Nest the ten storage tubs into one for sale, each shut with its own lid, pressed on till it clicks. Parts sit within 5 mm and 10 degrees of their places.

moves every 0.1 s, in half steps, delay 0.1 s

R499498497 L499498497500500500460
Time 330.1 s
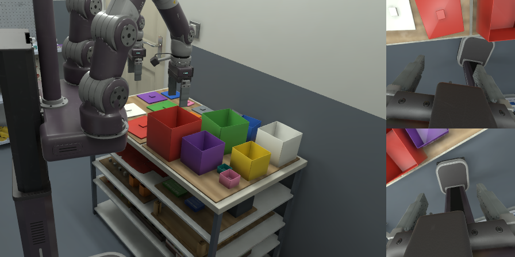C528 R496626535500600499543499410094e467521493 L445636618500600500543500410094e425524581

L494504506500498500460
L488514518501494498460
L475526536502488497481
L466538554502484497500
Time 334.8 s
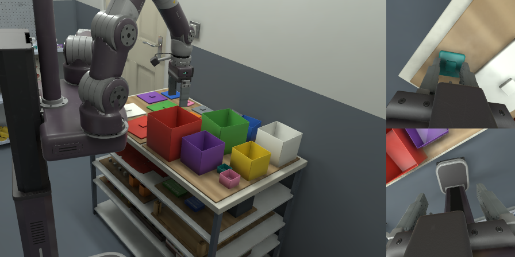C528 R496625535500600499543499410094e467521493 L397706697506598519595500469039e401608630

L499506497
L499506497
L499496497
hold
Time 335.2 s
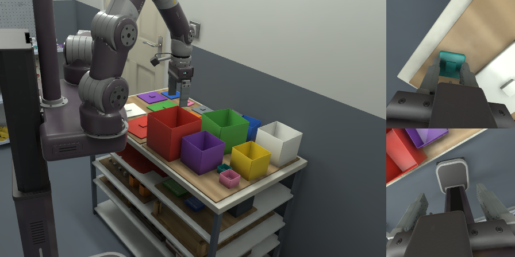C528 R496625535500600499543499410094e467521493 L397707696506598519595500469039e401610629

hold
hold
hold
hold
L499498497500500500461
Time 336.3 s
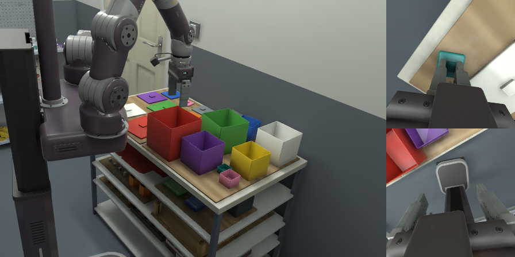C528 R496625535500600499543499410094e467521493 L397707696506598519595500469019e401609630

L501456496501496498500
L499434490500488500500
L501424484498478499500
L503424481498470499500
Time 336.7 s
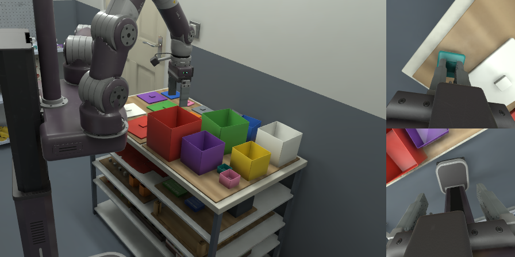C528 R496625535500600499543499410094e467521493 L397700696506598520596500473019e401599630

L502434479497466501500
L502446479497462501500
L503454478500462500500
L503458478500462500500
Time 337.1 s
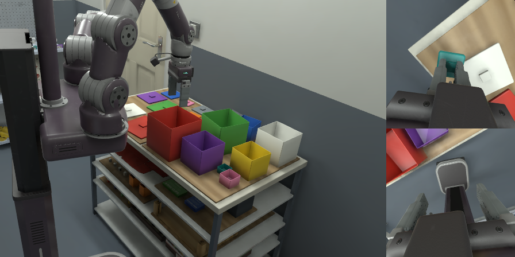C528 R496625535500600499543499410094e467521493 L398685692500598521600500501019e403579629

L501462477498462499500
L501464477498462499500
L503466478499462502500
L503468478499462502500
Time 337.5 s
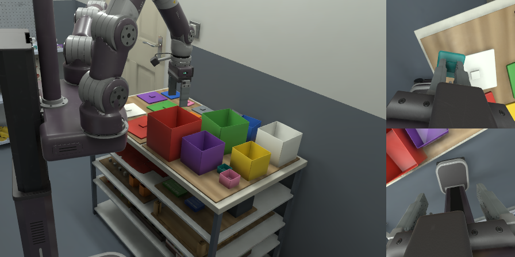C528 R496625535500600499543499410094e467521493 L399677687495598520596499529019e406570626

L501468477500462500500
L501468477500462500500
L501468477498462499500
L503468478498462499500
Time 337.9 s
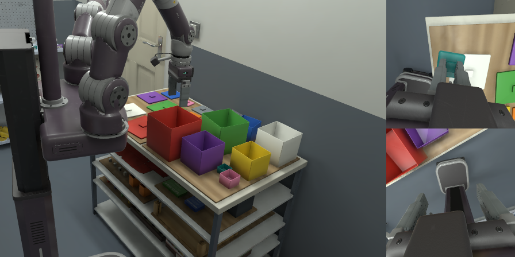C528 R496625535500600499543499410094e467521493 L399671684489598518586500552019e408565624

L502468479500464500500
L502474479500470500500
L501480484500476500500
L501488491500486500500
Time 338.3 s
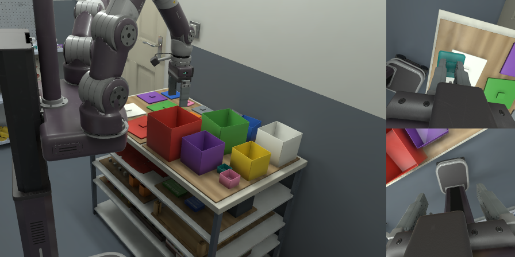C528 R496625535500600499543499410094e467521493 L400665680485598514569500572019e409559621

hold
hold
hold
B500500496
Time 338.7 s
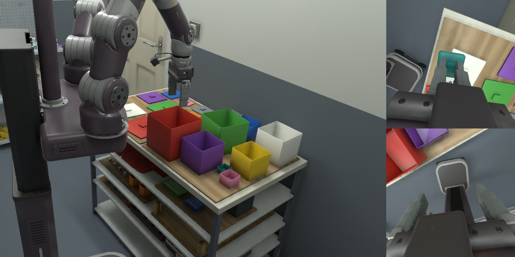C528 R496625535500600499543499410094e467521493 L400664679484598513565500576019e410559621

B499499489
B499499480
B498499472
B498499464
